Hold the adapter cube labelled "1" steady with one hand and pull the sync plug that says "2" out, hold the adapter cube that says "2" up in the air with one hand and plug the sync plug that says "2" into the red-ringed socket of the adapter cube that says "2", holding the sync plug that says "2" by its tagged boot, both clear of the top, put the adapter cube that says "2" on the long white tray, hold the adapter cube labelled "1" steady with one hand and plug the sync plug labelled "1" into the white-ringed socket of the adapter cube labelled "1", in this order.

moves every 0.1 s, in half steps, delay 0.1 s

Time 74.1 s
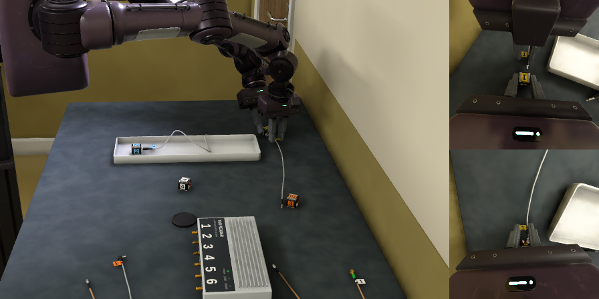C527 R538681628497600506409500459017e491582572 L533680639525576440408500462024e444590681

hold
R495500497
hold
hold
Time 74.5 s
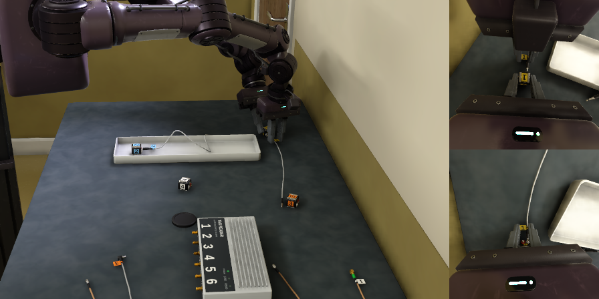C527 R538682628497600507409500459017e491583572 L533680639525576440408500462024e444590681

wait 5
R495496497
R494496499
R494498501
R493500505
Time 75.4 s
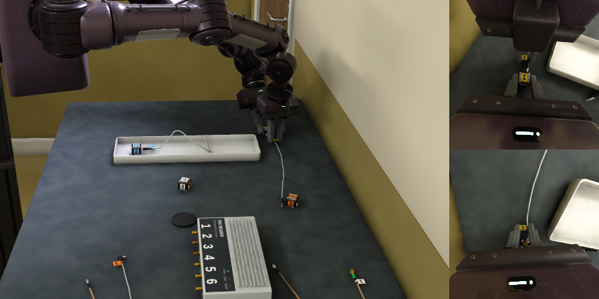C527 R538682629497600507409500459017e491583572 L533680639525576440408500462024e444590681

R490498508
R490498510
R489498512
R487498514
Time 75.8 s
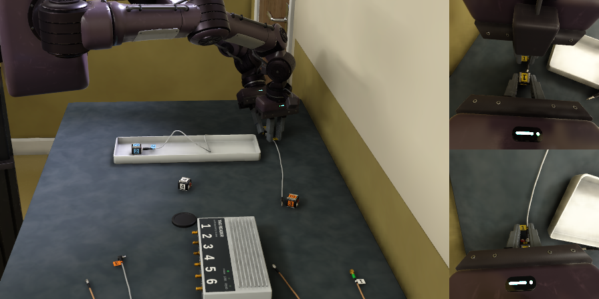C527 R537682630497600506409500460017e490583574 L533680640525576440408500462024e444590681

R487498514
R487500512
R491498502
R493498494
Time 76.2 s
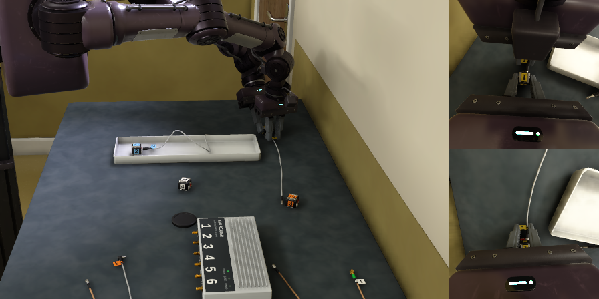C527 R537682632498600506409500460017e489584576 L533680640525576440408500462024e444590681

R496498489
R499498487
hold
R497498493
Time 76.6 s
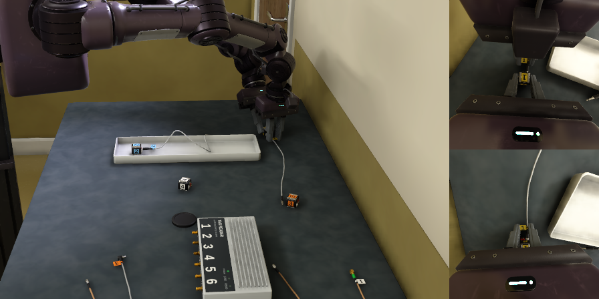C527 R537682630497600507409500459017e490583573 L533680639525576440408500462024e444590681

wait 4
R497498493
hold
R497498493
hold
hold
R497498493500500500521 L496498501500500500513
hold
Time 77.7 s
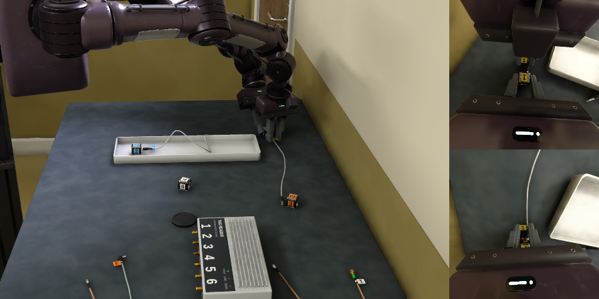C527 R537682630497600507409500459017e490583573 L534680639525576440408500462024e444590681

hold
hold
hold
hold
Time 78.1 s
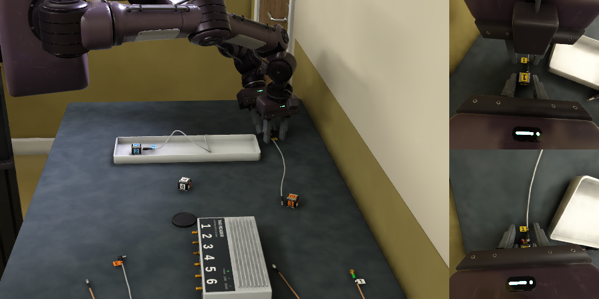C527 R538682629497600507409500459038e491583573 L533680639525576440408500462037e444590681

R494498499502500500500 L496494499
R494498501506502501500 L495486503
R493498505511502504500 L494476509
R490498510519500508500 L489464516
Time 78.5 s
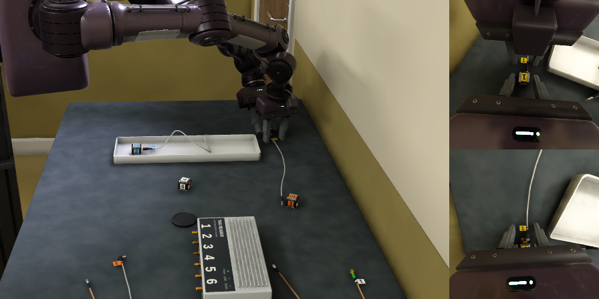C527 R537682630496600509408500460038e491583571 L533679639525576440408500462037e444589682

R487498514524500511500 L481452521504500501507
R487498516526502512500 L472442525506500501500
R486496518525502509500 L461438529507500504519
R486496520521502508500 L450434533509500504500
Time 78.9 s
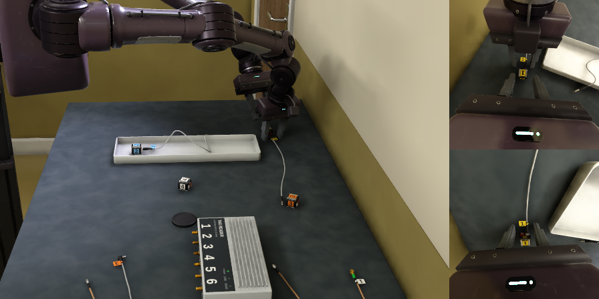C527 R536682633489596525408500461038e494585564 L530670644525577441408501462042e440581689

R486496520519502508500 L446436532511500504510
R486498518517502508500 L449440530511500506500
R491496513515502505500 L458452524509502506504
R494498507509502504500 L472468515507502504500
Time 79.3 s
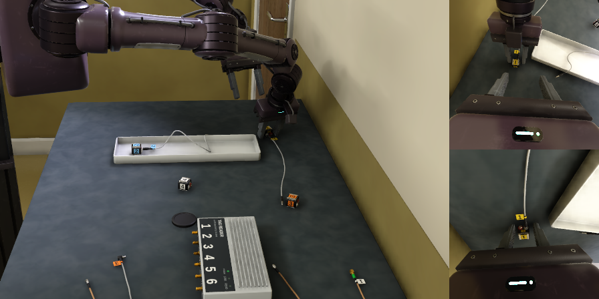C527 R533681638484591539408500462038e495588558 L519656651523582448408501461066e431568697

R495498503505500503500 L482482507
hold
hold
hold
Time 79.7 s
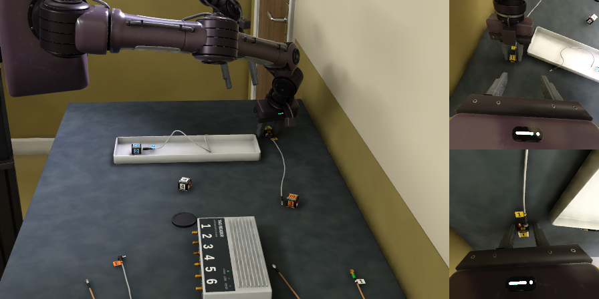C527 R533681640482588543407500462038e496589557 L516651654521584450408501462070e428563699

hold
hold
R496498499
hold
R496498499 L498498500
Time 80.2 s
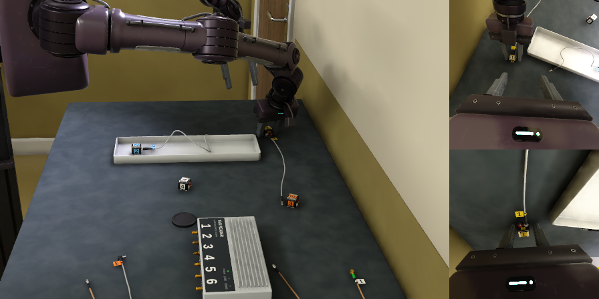C527 R533681640482588543407500462038e496589557 L516652654521584450407501462070e428563699

hold
hold
R496498497500500500462
hold
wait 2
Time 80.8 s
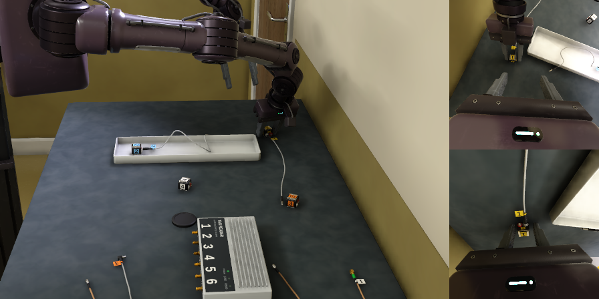C527 R533681640482588543407500462034e496589557 L516652654521584450407501462070e428563699

hold
hold
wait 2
R500498498498508500500
R507498497496518499500
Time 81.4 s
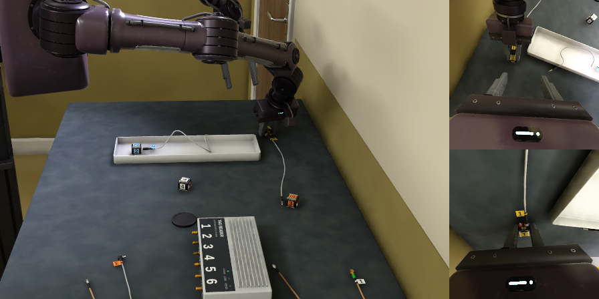C527 R533681640482588543407500463024e496589557 L516652654521584450407501462070e428563699

R511498494494530499500
R518500491492542498500
R522500490492552498500
R524500491492556498500e501506496
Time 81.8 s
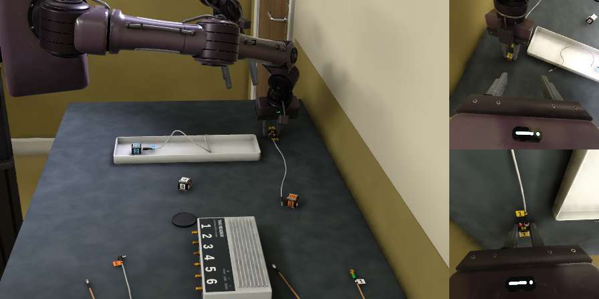C527 R537681639494591542401499488024e496590555 L516651654521584450407501462070e428563699

R526500491496556499500e500506498
R528500492498554498500
R526500493501556496500
R524498493503556496500
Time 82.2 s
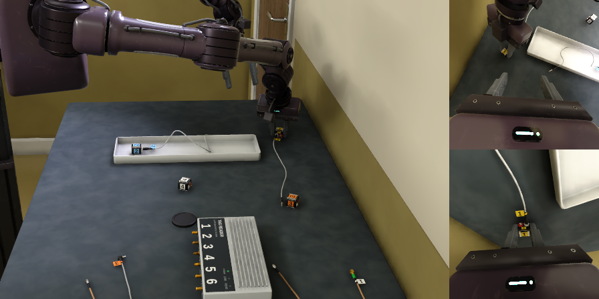C527 R543681638512592537405500531024e496591552 L516652654521584450407500462070e428563699

R526498491505556495500
R526498493507554495500
R524496495507554497500
R526496495504554499500e492510527
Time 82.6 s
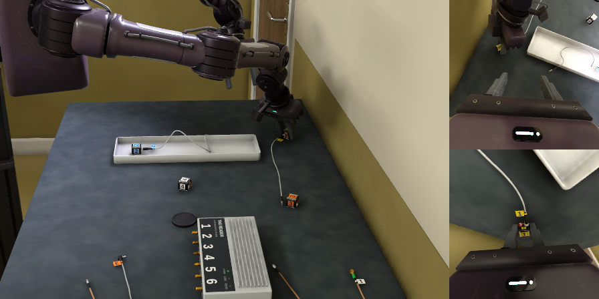C527 R549681636530590532426501567024e496595550 L516652654521584450407500462070e428563699

R526498495502554500500e490506547
R528498493500556502500
R526498493498556502500
R524498491498556498500
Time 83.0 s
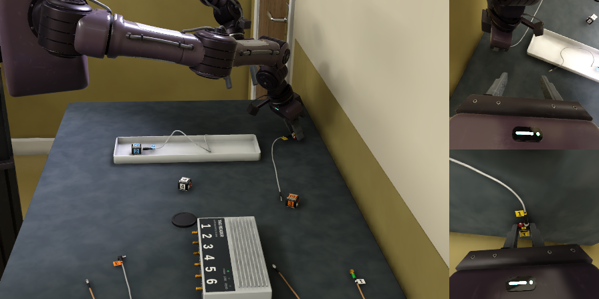C527 R555681636540590518460499592024e494597557 L516651654521584450407501462070e428563699

R524498493499552496500
R520498492499548494500
R514498493501536494500
R507498493501522496500
